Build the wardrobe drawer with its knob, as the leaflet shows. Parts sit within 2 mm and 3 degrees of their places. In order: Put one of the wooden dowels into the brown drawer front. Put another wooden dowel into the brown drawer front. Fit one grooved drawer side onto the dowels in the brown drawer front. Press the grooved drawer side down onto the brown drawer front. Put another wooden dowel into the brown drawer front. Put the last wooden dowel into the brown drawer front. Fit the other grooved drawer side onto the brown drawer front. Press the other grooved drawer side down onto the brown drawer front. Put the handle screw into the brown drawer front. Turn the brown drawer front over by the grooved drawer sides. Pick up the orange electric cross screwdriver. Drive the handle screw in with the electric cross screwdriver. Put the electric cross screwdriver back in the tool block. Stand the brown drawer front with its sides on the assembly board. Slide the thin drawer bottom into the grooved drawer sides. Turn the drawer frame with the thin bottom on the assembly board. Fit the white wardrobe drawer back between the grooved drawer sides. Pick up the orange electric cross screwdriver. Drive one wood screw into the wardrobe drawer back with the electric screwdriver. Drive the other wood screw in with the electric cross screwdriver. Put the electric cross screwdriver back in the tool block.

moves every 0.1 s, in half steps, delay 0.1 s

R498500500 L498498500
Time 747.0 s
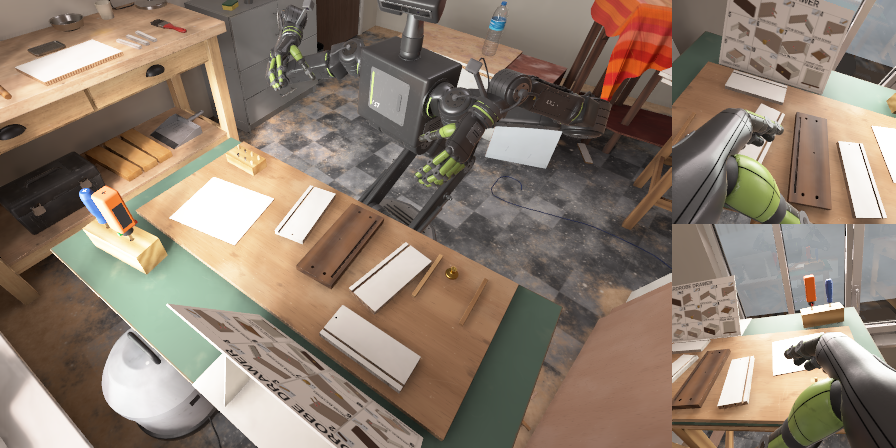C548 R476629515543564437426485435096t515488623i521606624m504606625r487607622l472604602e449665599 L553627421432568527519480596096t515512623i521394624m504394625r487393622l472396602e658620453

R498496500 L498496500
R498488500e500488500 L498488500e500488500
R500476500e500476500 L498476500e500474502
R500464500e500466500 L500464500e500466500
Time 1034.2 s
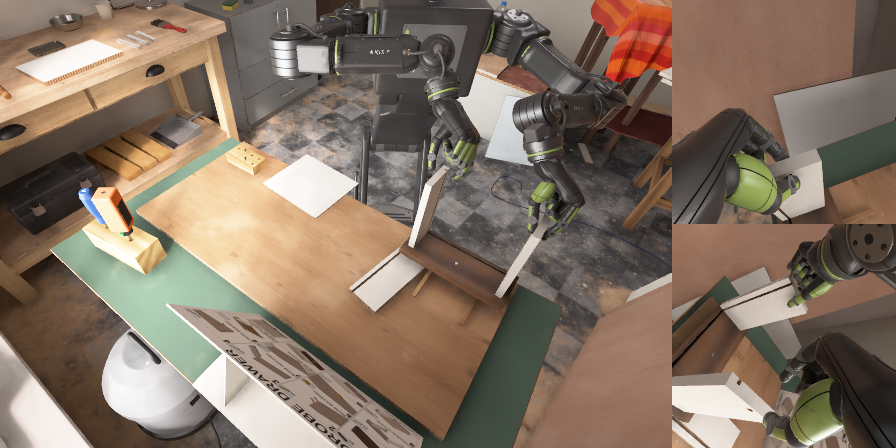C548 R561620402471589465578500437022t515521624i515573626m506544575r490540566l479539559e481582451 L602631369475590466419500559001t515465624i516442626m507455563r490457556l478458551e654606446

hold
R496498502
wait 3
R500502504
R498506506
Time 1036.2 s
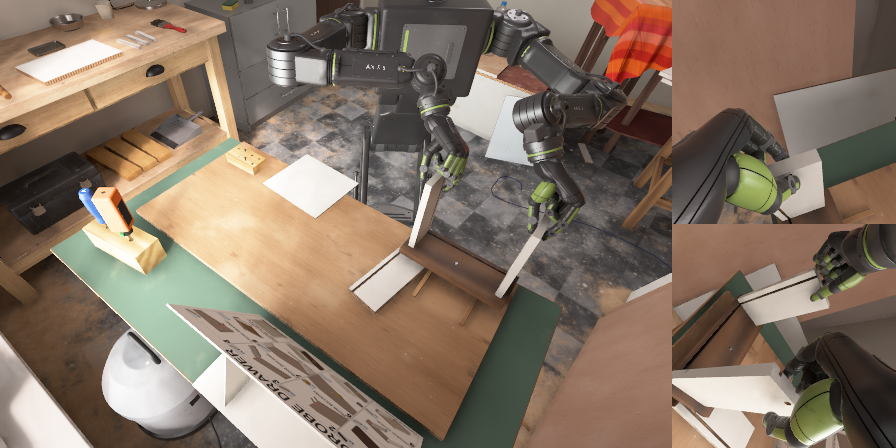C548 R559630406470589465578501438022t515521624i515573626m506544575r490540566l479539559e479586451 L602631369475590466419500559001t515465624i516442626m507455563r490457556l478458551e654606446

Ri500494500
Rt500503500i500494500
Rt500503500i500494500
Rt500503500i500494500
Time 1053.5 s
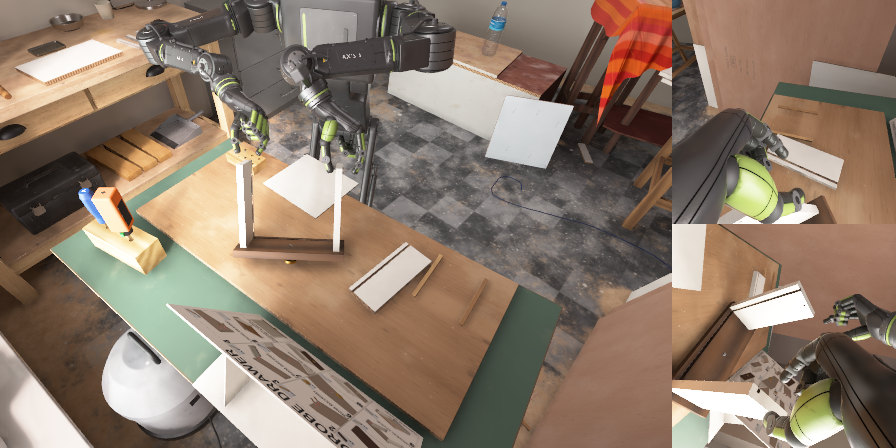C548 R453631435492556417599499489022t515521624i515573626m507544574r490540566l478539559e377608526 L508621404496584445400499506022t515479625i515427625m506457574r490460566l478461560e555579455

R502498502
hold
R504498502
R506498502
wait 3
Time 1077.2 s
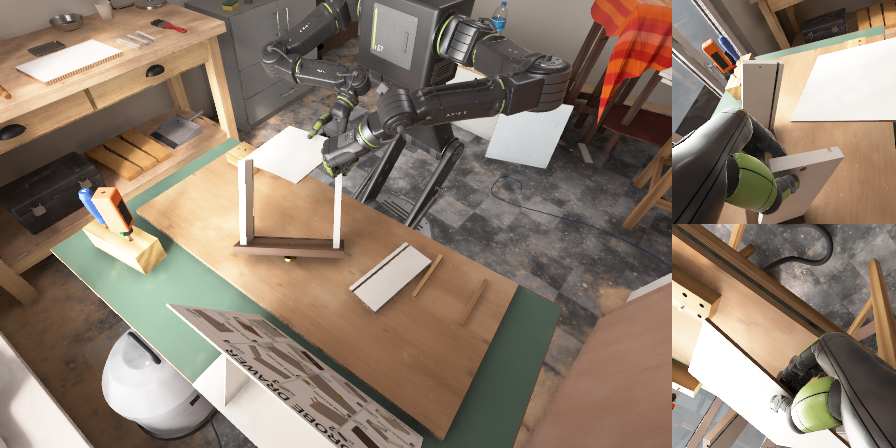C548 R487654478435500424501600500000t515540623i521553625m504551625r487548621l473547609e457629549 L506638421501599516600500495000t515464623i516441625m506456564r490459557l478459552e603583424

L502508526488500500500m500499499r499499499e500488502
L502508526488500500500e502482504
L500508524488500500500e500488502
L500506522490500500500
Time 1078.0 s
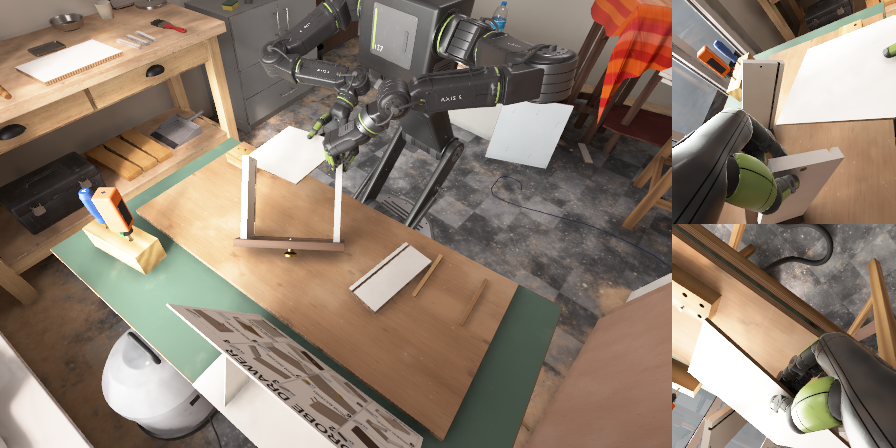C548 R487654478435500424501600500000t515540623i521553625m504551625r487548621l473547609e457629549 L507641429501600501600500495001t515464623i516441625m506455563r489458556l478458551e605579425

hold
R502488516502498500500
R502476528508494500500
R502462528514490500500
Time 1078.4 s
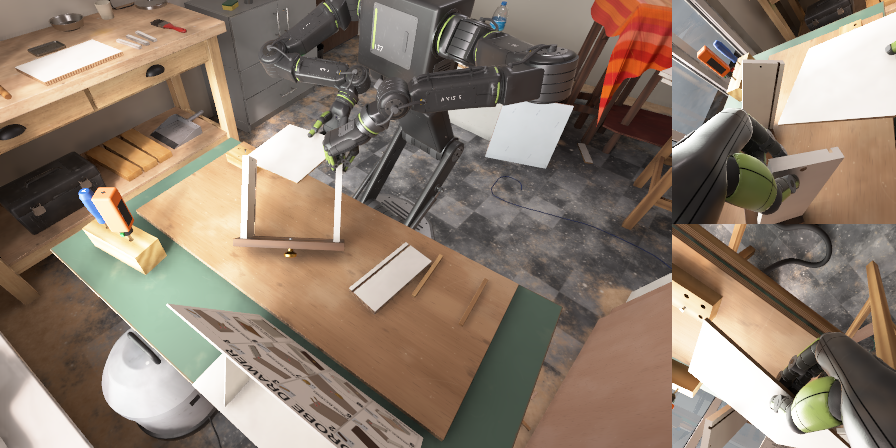C548 R488653480436502423501600502000t515540623i521553625m504551625r487548621l473547609e456628549 L507641429500600501600500495001t515464623i516441625m506455563r489458556l478458551e605579425

R502448520518486500500
R500440508520484500500
R496436496522484498500e482434490
R492434498524482498500e478408494
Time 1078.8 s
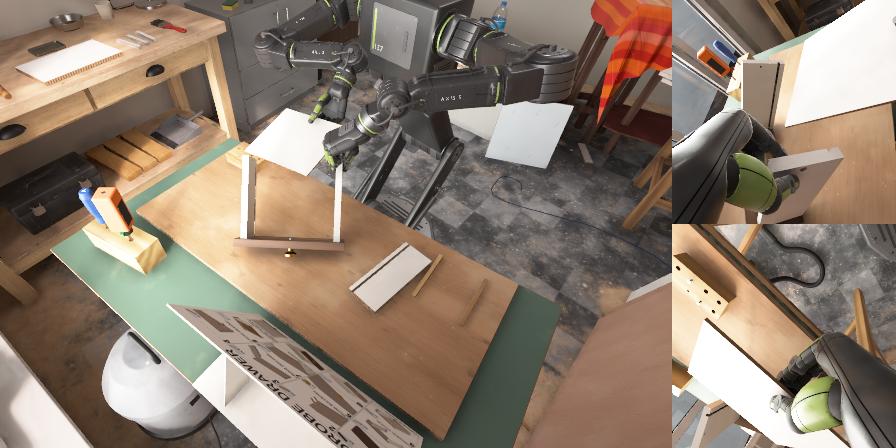C548 R488642483446514417500599517000t515540623i521553625m504551625r487548621l473547609e452621550 L507641429501600501600500495001t515464623i516441625m506455563r489458556l478458551e605579425

R488430506526482500500e472386506
R488430518526482500500e476384522 Le500500500
R488428528526482498500e482402534 Le498498500
R492430538524480498500e485418542
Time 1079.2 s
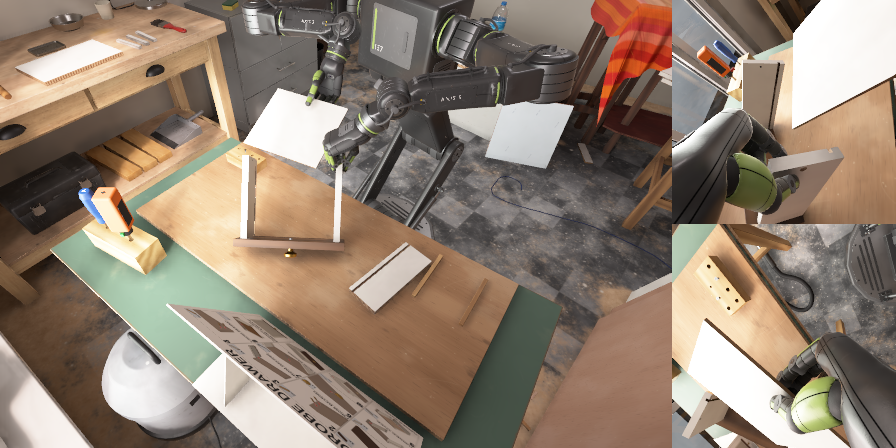C548 R486629485458531415497593536000t515540623i521553625m504551625r487548621l473547609e447598551 L507641429500600501600500495001t515464623i516441625m506455563r489458556l478458551e605579425

R495430546524480498500e491418546
R499430554526482498500e495428544
R501430548526482498500e502432540
R496432504526480500500e512432516
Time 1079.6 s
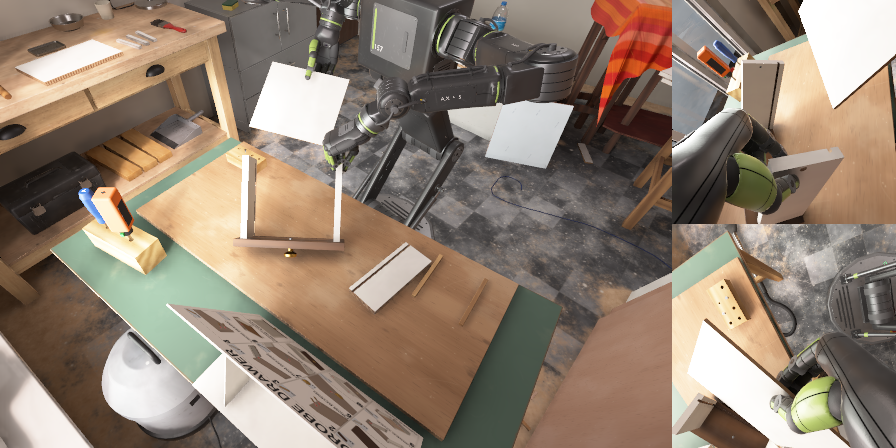C548 R486614495471549418491584553000t515540623i521553625m504551625r487548621l473547609e445580560 L507641429501600501600500495001t515464623i516441625m506455563r489458556l478458551e605579425

R489436458524482500500e522446482
R487454440520486498500e524460468
R489474446514490500500e522466472
R492498462506494502500e514484478
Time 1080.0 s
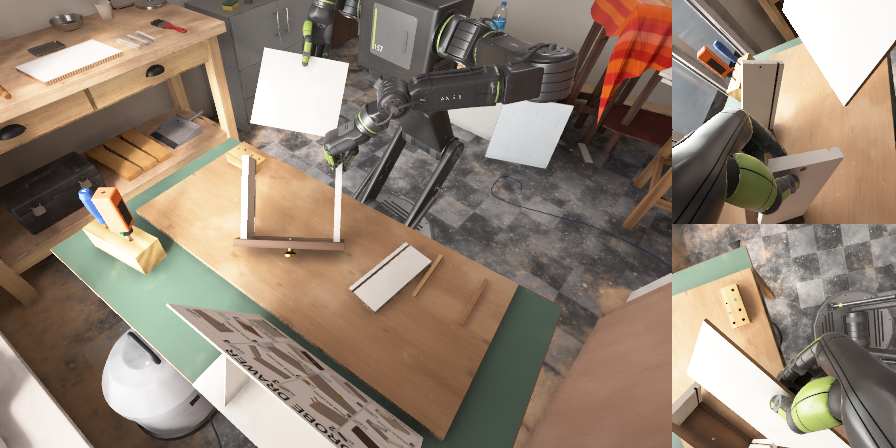C548 R485604487482563424484574565000t515540623i521553625m504551625r487548621l473547609e449568559 L507641429500600501600500495001t515464623i516441625m506455563r489458556l478458551e605579425

R496514474
R496516484
R498510492
R500504498
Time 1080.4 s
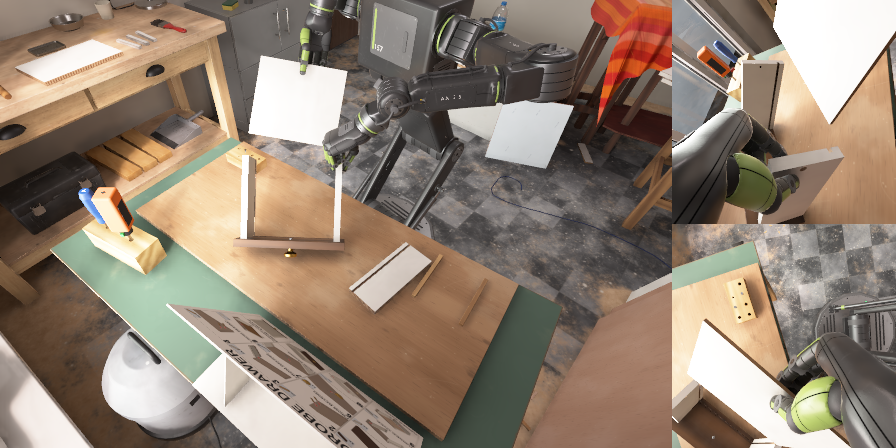C548 R484607481483564425483573567000t515540623i521553625m504551625r487548621l473547609e451567555 L507641429501600501600500495001t515464623i516441625m506455563r489458556l478458551e605579425

hold
hold
hold
R500500502
R500504500500500498500
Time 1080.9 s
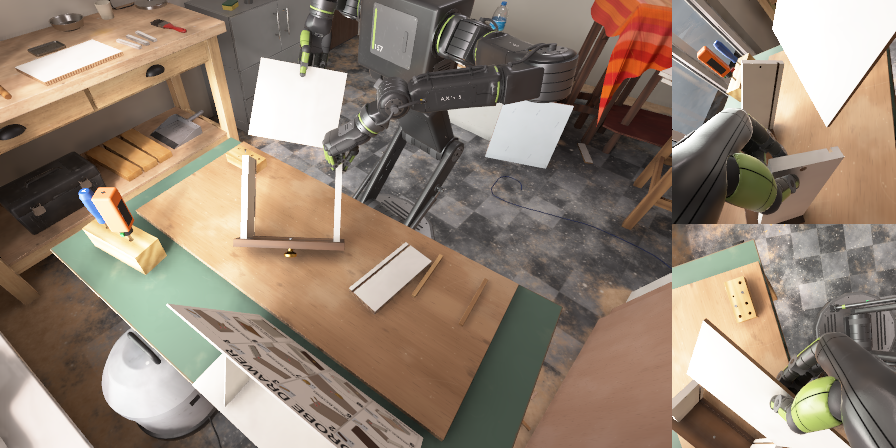C548 R484607481483564425482573566000t515540623i521553625m504551625r487548621l473547609e451568554 L507641429500600501600500495001t515464623i516441625m506455563r489458556l478458551e605579425

R498510496500500496500
R498514492500500496500
R498516492500500496500
R498514492500500496500
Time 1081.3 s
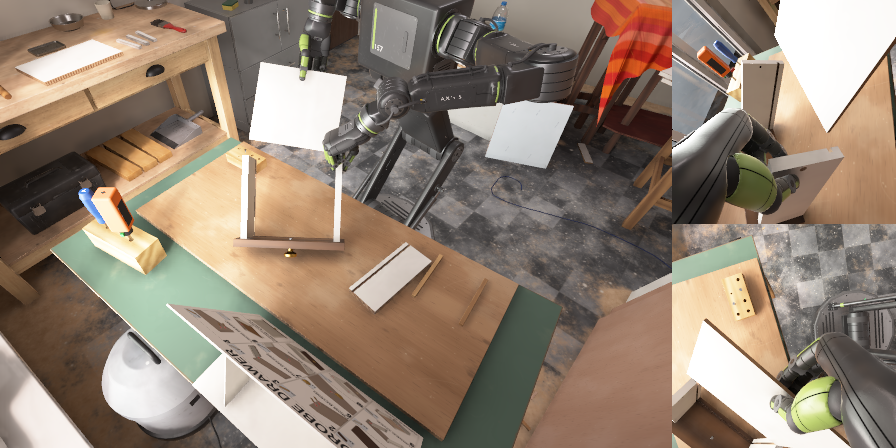C548 R484610479485565426484573567000t515540623i521553625m504551625r487548621l473547609e451569553 L507641429500600501600500495001t515464623i516441625m506455563r489458556l478458551e605579425

R498510496t501540475m501494497
R500506498500500498500 Lt506460476i510545469r500499500
hold
hold
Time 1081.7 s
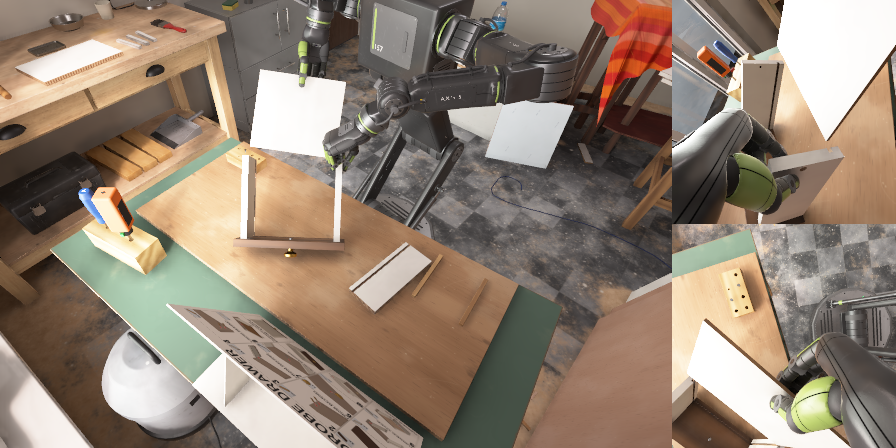C548 R483612477486566426486573567000t515540623i521553625m504551625r487548621l473547609e451571552 L507641429500600501600500495001t515464623i516441625m506455563r489458556l478458551e605579425

hold
R500500502498498500500
R498502500
R496504496500498498500
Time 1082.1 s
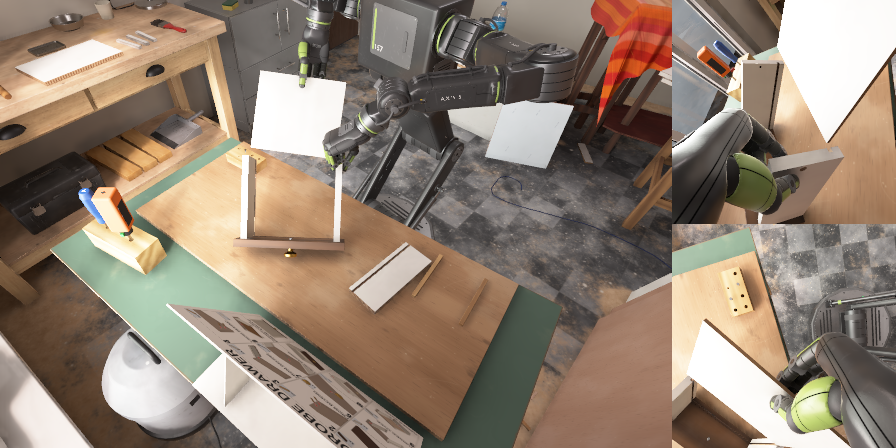C548 R484613477487566426486573567000t515540623i521553625m505551625r487548621l473547609e451572552 L507641429500600501600500495001t515464623i516441625m506455563r490457556l478458551e605579425

R496506494
R500506496500498498500
R502504496498498498500
R502504498
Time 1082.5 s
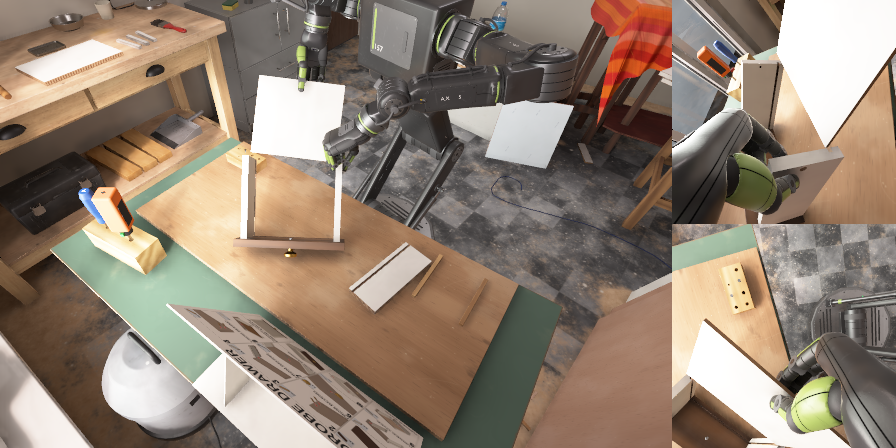C548 R483615475489566426486573567000t515540623i521553625m505551625r487549621l473547609e450574551 L507641429500600501600500495001t515464623i516441625m506455563r490457556l478458551e605579425

R504504500
R504502502
R502502502
R500502502
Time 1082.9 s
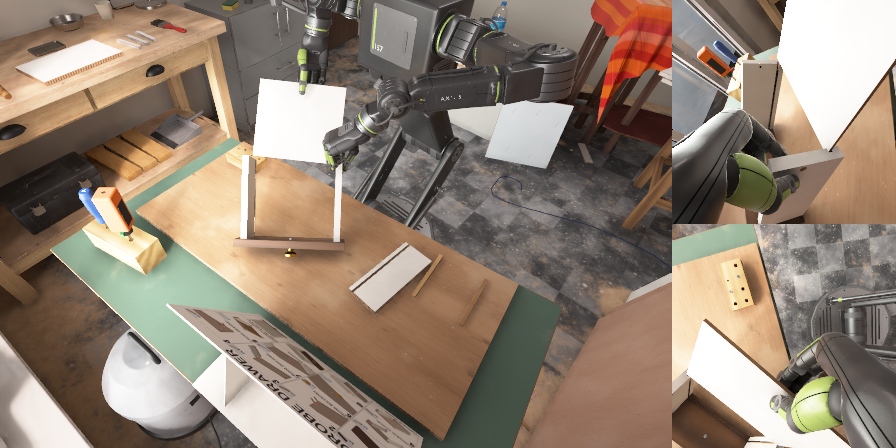C548 R484616474489566426486573567000t515540623i521553625m505551625r487549621l473547609e451574551 L507641429500600501600500495001t515464623i516441625m506455563r490457556l478458551e605579425

R500500502500498498500
R500498502
R498498500
R498498500498498498500
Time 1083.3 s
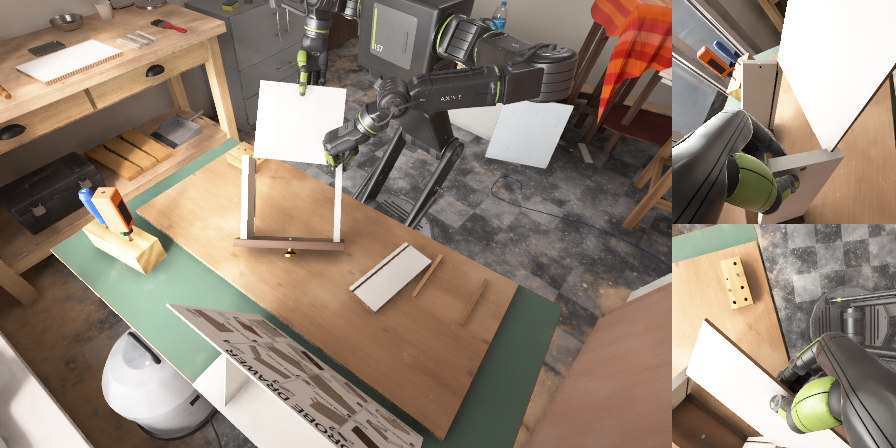C548 R484616474490566426486573567000t515540623i521553625m505551625r487549621l473547609e450575551 L507641429500600501600500495001t515464623i516441625m506455563r490457556l478458551e605579425

hold
hold
hold
hold
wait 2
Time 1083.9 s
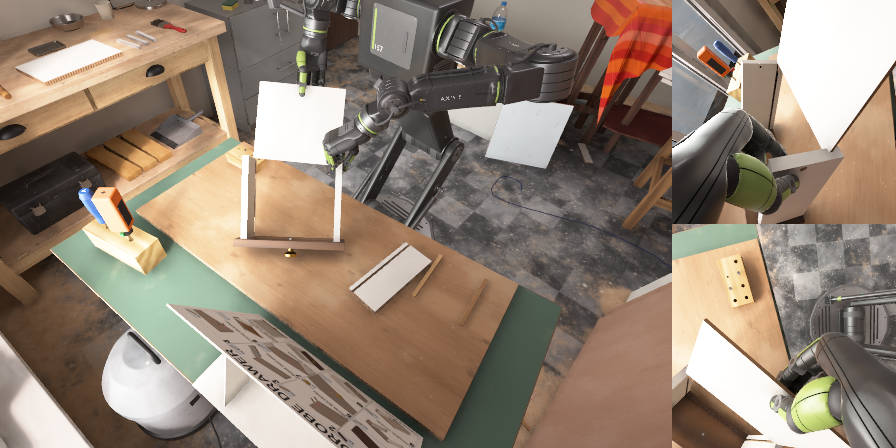C548 R484617474492566425486573567000t515540623i521553625m505551625r487549621l473547609e450575551 L507641429500600501600500495001t515464623i516441625m506455563r490457556l478458551e605579425

R498498504500498498500
hold
R498496502
R498496502
hold
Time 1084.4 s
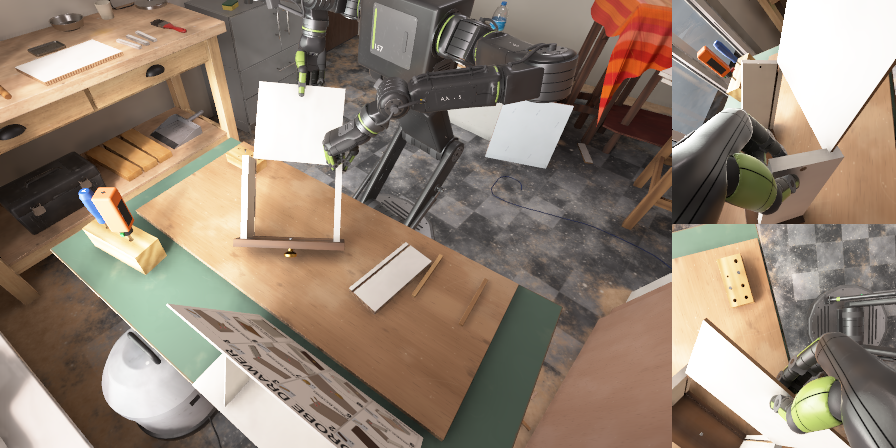C548 R483616474493566426486573567000t515540623i521553625m505552625r487549621l473547609e450575551 L507641429500600501600500495001t515464623i516441625m506455563r490457556l478458551e605579425

R498498504498500498500t502540475i498470482
hold
R500500504500498498500
hold
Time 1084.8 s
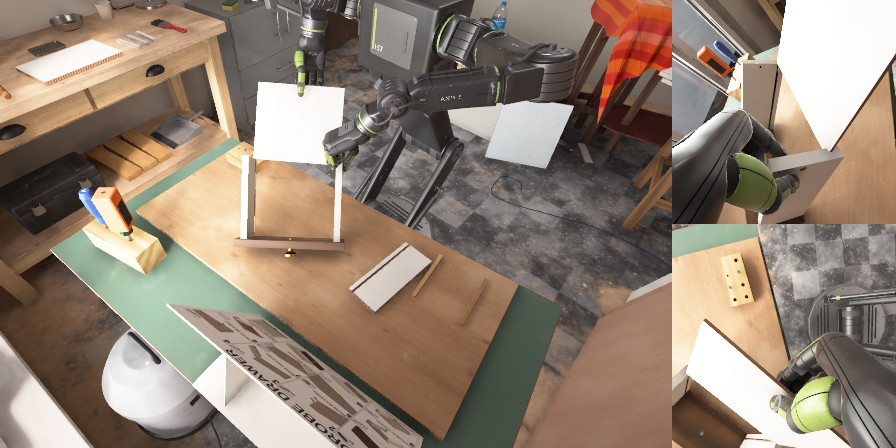C548 R483616474493566425487574566000t515540623i521553625m505551625r487549621l473547609e450576552 L507641429500600501600500495001t515464623i516441625m506455563r490457556l478458551e605579425

R498498502
Lt505460477
hold
hold
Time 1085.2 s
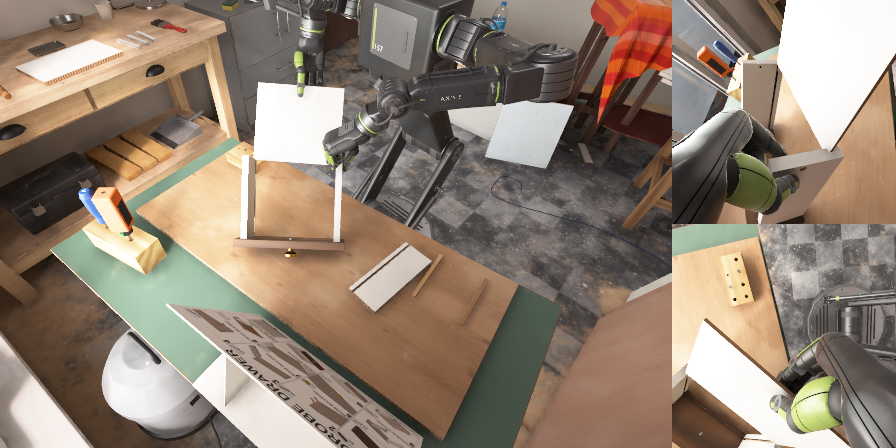C548 R483617473494567426487573567000t515540623i521553625m505551625r487549621l473547609e449576552 L507641429500600501600500495001t515464623i516441625m506455563r490457556l478458551e605579425

hold
R498498502
R498498502498498498500
hold
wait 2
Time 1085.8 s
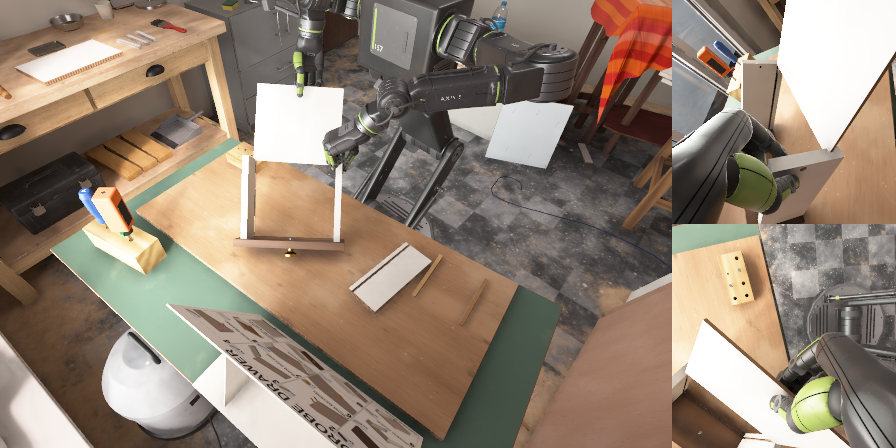C548 R482617473496566425487574566000t515540623i521553625m505551625r487549621l473547609e449577552 L507641429500600501600500495001t515464623i516441625m506455563r490457556l478458551e605579425

R500498502
R498500500
R496504498500498498500
R494506496
R494506496498498498500
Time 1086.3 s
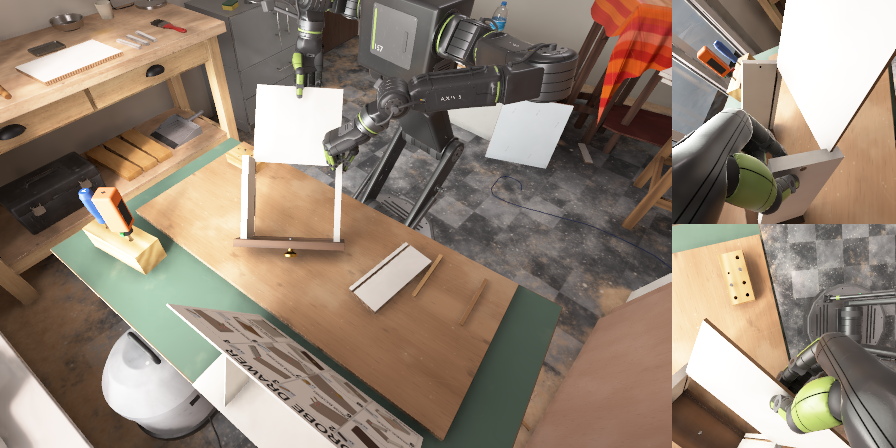C548 R482618473496567425487574566000t515540623i521553625m505551625r487549621l473547609e449577552 L507641429500600501600500495001t515464623i516441625m506455563r490457556l478458551e605579425

R496508494498498498500
R496512490
R498516484
R500522478
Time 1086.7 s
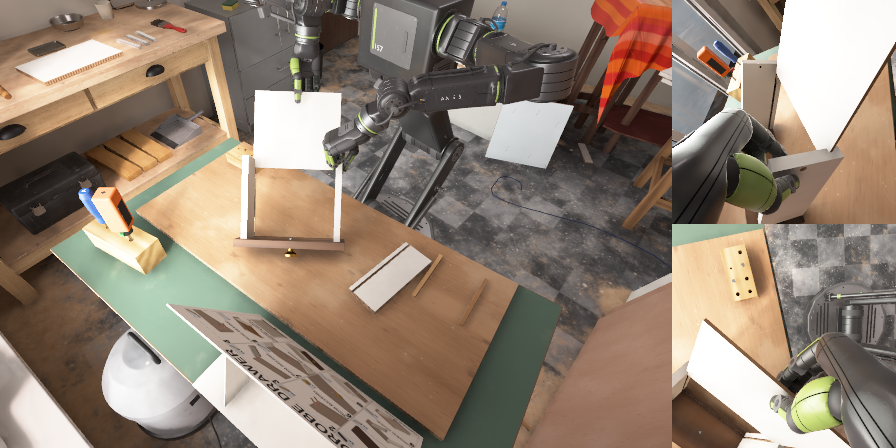C548 R481620470498566425487574566000t515540623i521553625m505551625r487549621l473547609e449579551 L507641429501600501600500495001t515464623i516441625m506455563r490457556l478458551e605579425

R500530472
R498536466
R500540462m500494498r502494497e514516468
R500542460
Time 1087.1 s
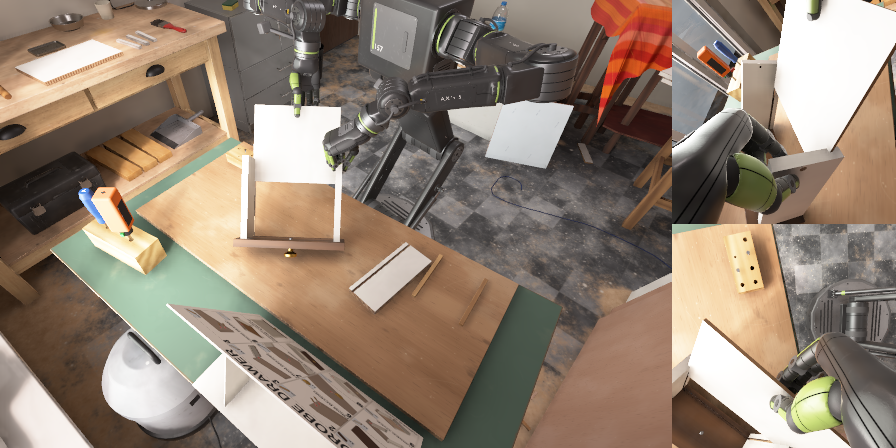C548 R481627463498566425487574566000t515540623i521553625m505551625r487549621l473547609e451583546 L507641429500600501600500495001t515464623i516441625m506455563r490457556l478458551e605579425

R500540460
R500542462
R500542460r500495497
R500542460
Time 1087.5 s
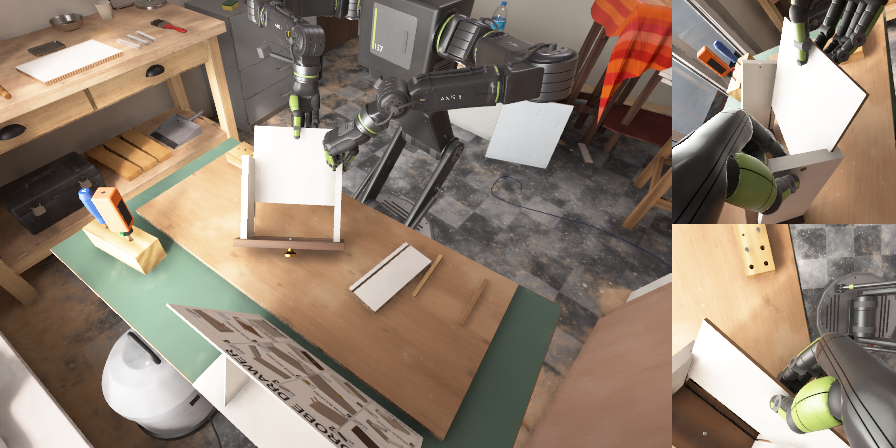C548 R481638452498566425488574566000t515540623i521553625m504551625r488549621l473547609e456589537 L507641429501600501600499495001t515464623i516441625m506455563r490457556l478458551e605579425

R500540462
R502534468500498500500
R502528474
R502520482
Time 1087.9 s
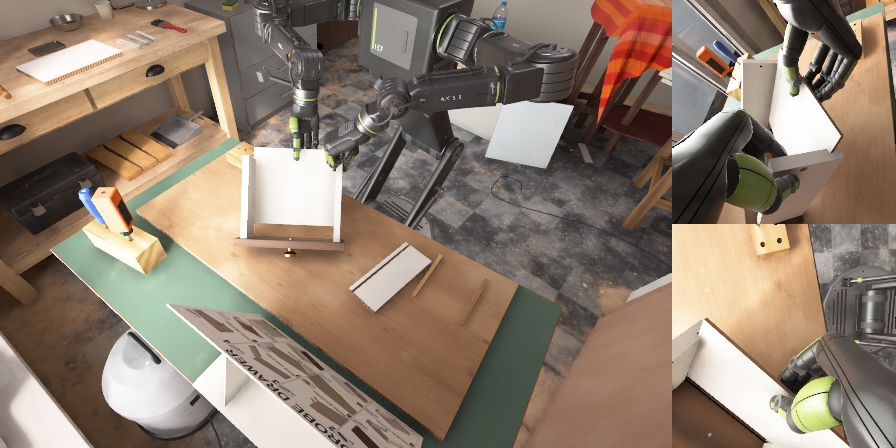C548 R481647444499567426488574566000t515540623i521553625m504551625r487549621l473547609e460594531 L507641429501600501600499495001t515464623i516441625m506455563r490457556l478458551e605579425

R500514488
R502510492
R502508494
R502508494
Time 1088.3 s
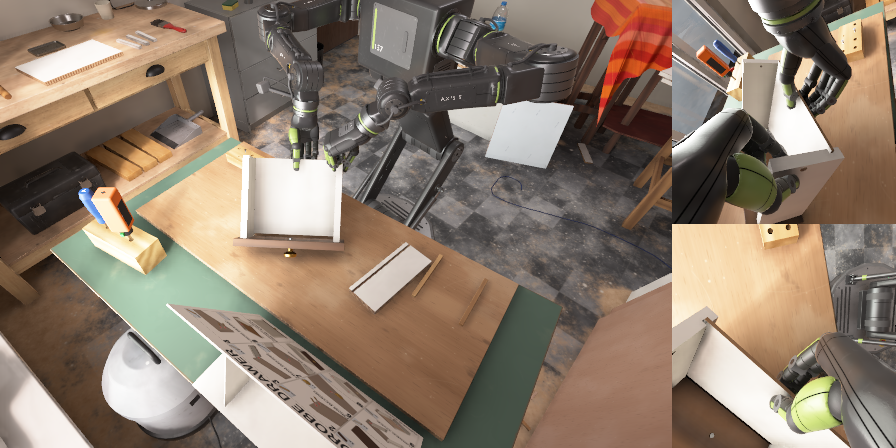C548 R481650440499567425488574566000t515540623i521553625m504551625r487549621l473547609e462596529 L507641429501600501600499495001t515464623i516441625m506455563r490457556l478458551e605579425

R502508494
R502504496
R502502498
hold
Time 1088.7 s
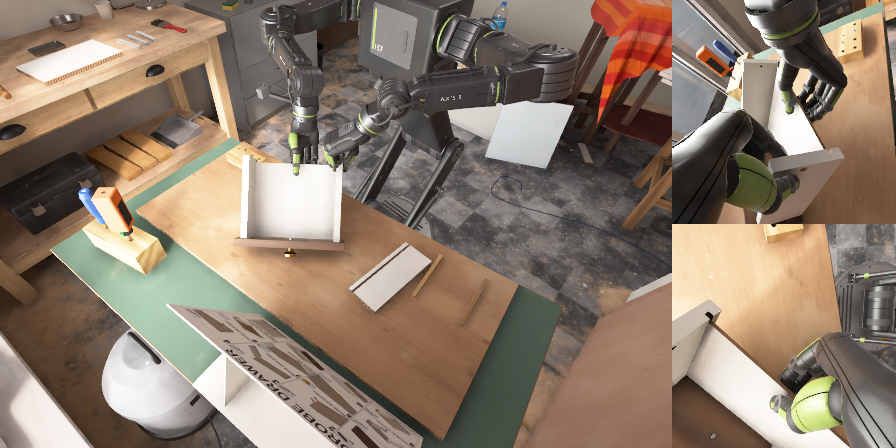C548 R481652438499567425488574566000t515540623i521553625m504551625r487549621l473547609e463597527 L507642429501600501600499495001t515464623i516441625m506455563r490457556l478458551e605579425

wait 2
Rt501531484i498477487m500495497r501496498
Rt500511496i500492497m500498499r500499499
Rt500499500i500501500m500501500r500501500l500501500
Rt499497499i500503500m500504500r500504500l500503500
Rt499496499i500505500m500506500r500505500l499505500
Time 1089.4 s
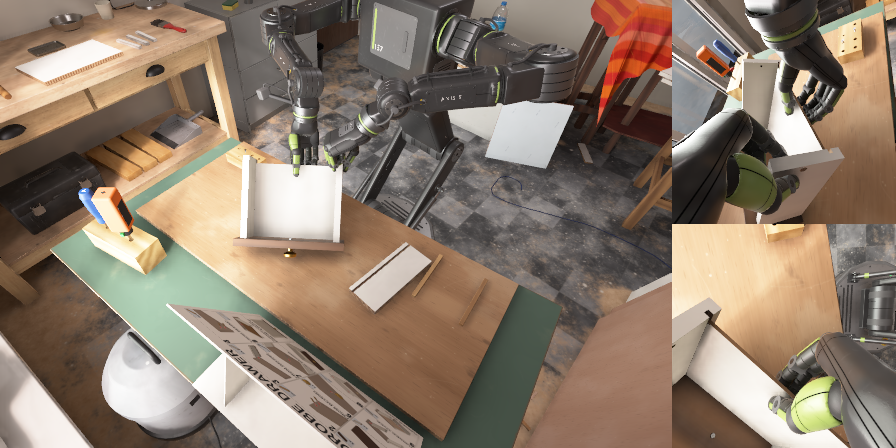C548 R481653438499567425488574566000t516538624i521553625m504552625r487549620l473547609e463597527 L507641429501600501600499495001t515464623i516441625m506455563r490457556l478458551e605579425

Rt499489500i500512500m500514500r500510500l498516501
R500498504m500511500r500510500l499516501 Lt505460478i510545468
Rt500495501i500507500r500511501
Ri500501500l501507500
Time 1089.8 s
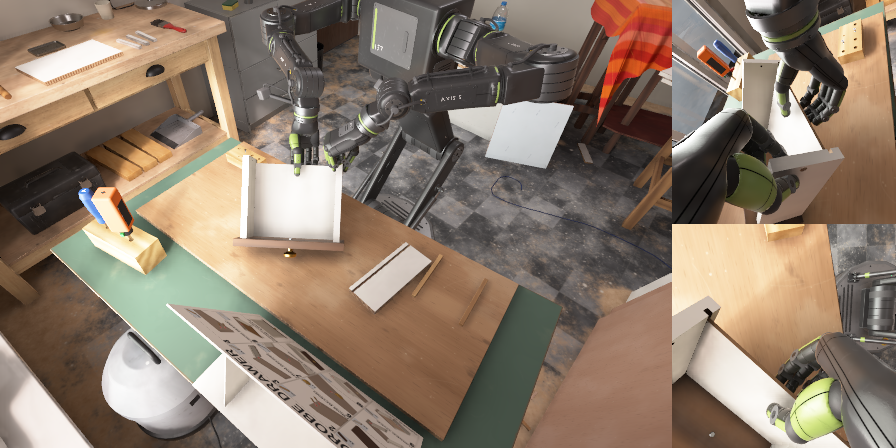C548 R481653438499566425488574566020t515528624i521564625m504564625r487558620l471561610e463597527 L507641429501600501600499495001t515464623i516441625m506455563r490457556l478458551e605579425

Rr500504501
hold
R500492508500500502500
R502486514500502502500
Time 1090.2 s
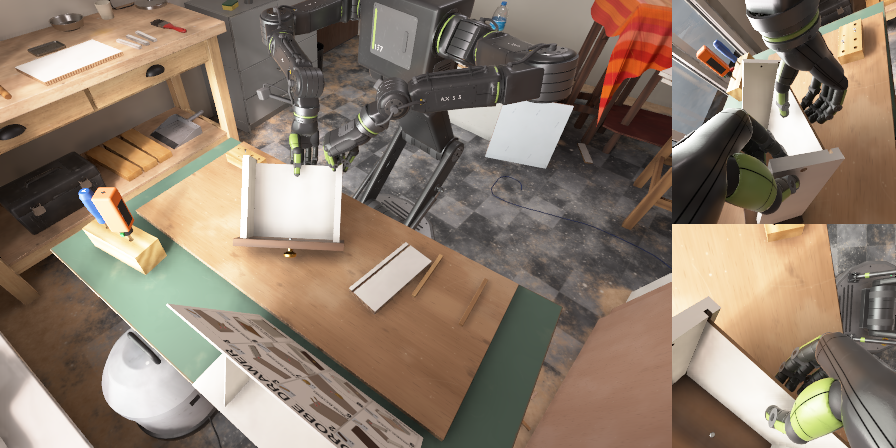C548 R481653438499566425488574566022t515528624i521565625m504566625r487565622l472568610e463597528 L507641429501600501600499495001t515464624i516442625m506455563r490457556l478458551e605579425

R502478524498504502500
R502468534498504502500
R501460544496504500500e476474528
R501458550494504498500
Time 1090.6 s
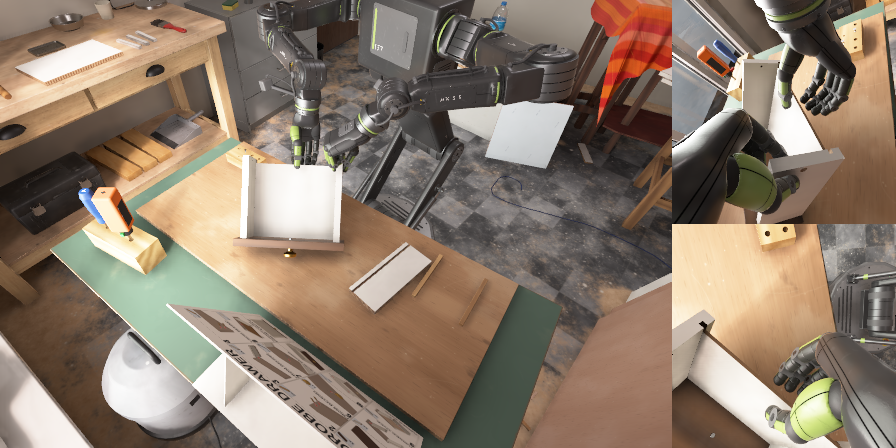C548 R481648443496566425487574566022t515528624i521565625m504566625r487565622l472568610e461594531 L507641429501600501600499495001t515464624i516442625m506455563r490457556l478458551e605579425

R495462552486504494500
R491470548478504490500
R487480544474506488500
R486486540470506488500
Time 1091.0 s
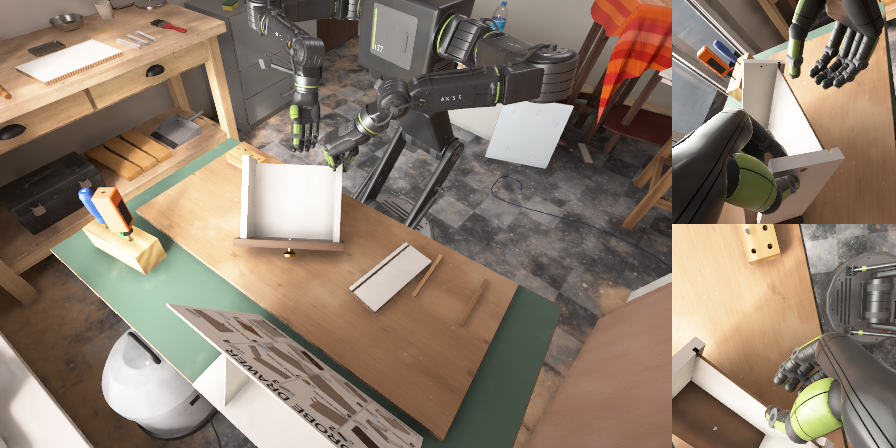C548 R480640453496558418493581558022t515528624i521565625m504566625r487565622l472568610e452591542 L507641429501600501600499495001t515464624i516442625m506455563r490457556l478458551e605579425

R486490538468506488500
R486490538468506486500
R486488538470506486500
R486488536470506488500
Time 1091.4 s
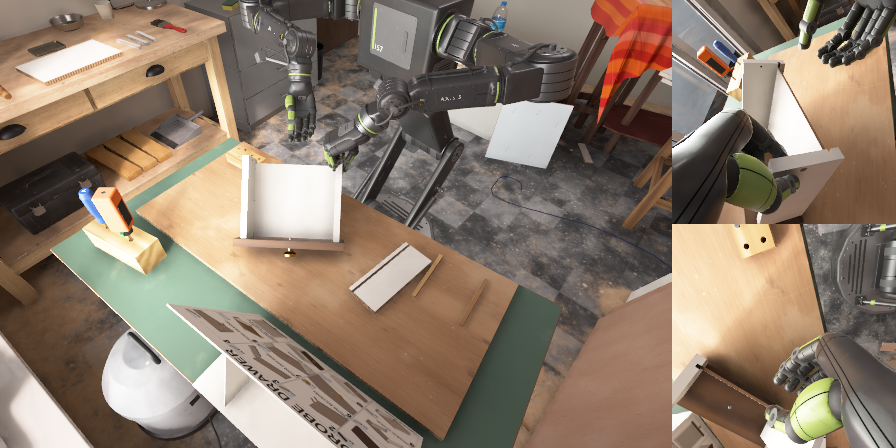C548 R477637460496537407504593537022t515528624i521565625m504566625r487565622l472568610e444597559 L507641429501600501600499495001t515464624i516442625m506455563r490457556l478458551e605579425

R488490536468508488500
R488490538468508488500
R488488538468506488500
R486488538468506486500
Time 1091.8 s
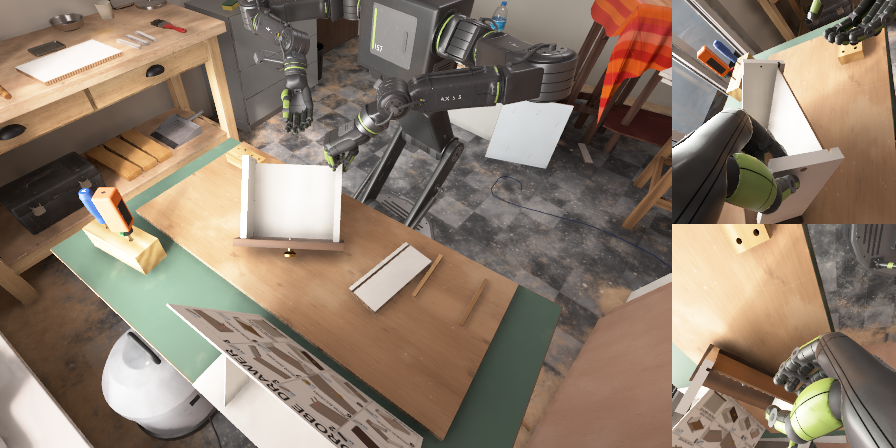C548 R473634467493515401515598514022t515528624i521565625m504566625r487565622l472568610e441604576 L507641429501600501600499495001t515464624i516441625m506455563r490457556l478458551e605579425

R486488536468506486500
R488490536468506488500
R488490536468506488500
R488490536468506488500
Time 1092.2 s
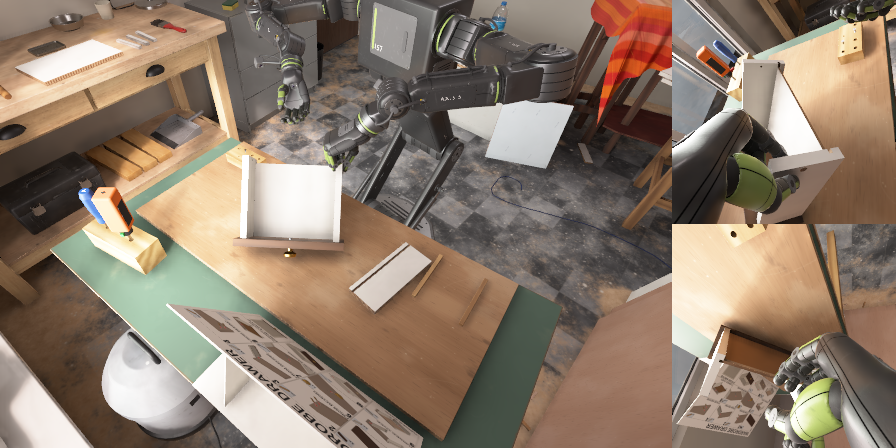C548 R470631475488492401526596489022t515528624i521565625m504566625r487565622l472568610e442612593 L507641429501600501600499495001t515464624i516441625m506455563r490457556l478458551e605579425

R490490534468506488500
R490490534468506488500
R488490534468508488500
R490488534468508488500
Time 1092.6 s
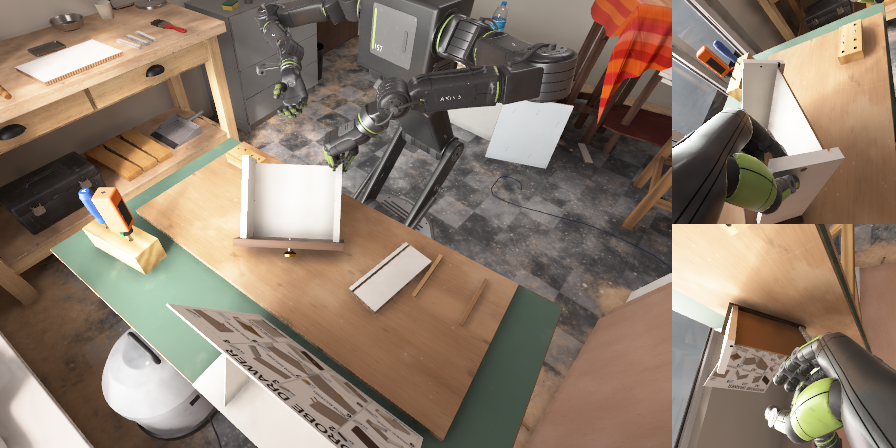C548 R467628482481471406534587466022t515528624i521565625m504566625r487565622l472568610e448620607 L507641429501600501600499495001t515464624i516441625m506455563r490457556l478458551e605579425

R490488532468506488500
R490488532468506488500
R490490530468508488500
R490490530468508486500
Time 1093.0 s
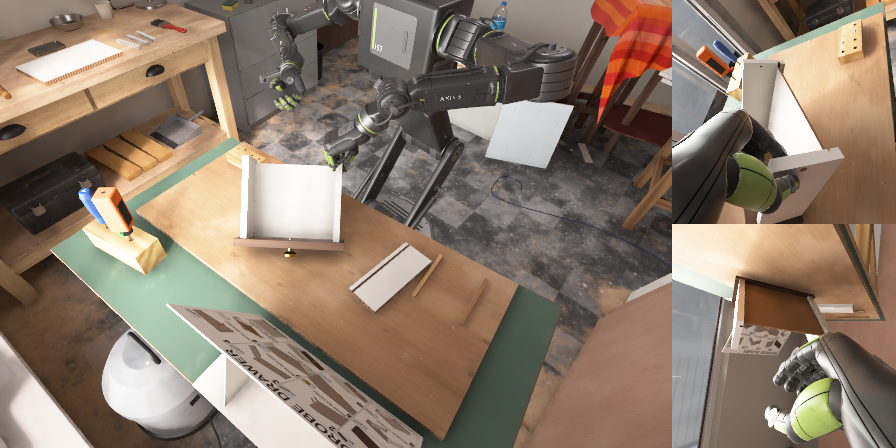C548 R463624489472452417540573444022t515528624i521565625m504566625r487565622l472568610e457632617 L507641429501600501600499495001t515464624i516441625m506455563r490457556l478458551e605579425

R488488530468508486500
R488488532468508488500
R490488532468508488500
R490486530468508486500
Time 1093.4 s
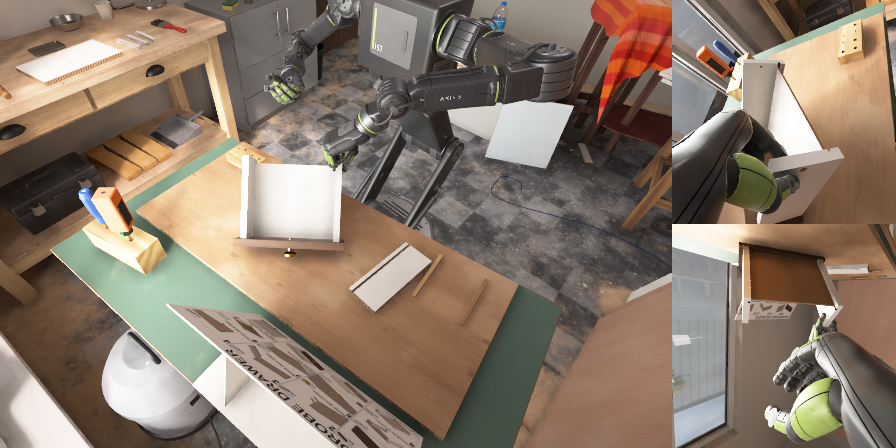C548 R460621496462437432543553427022t515528624i521565625m504566625r487565622l472568610e474648621 L507641429501600501600499495001t515464624i516441625m506455563r490457556l478458551e605579425

R488486528468508486500
R488486530468508488500
R488486530468508488500
R490486528470508488500
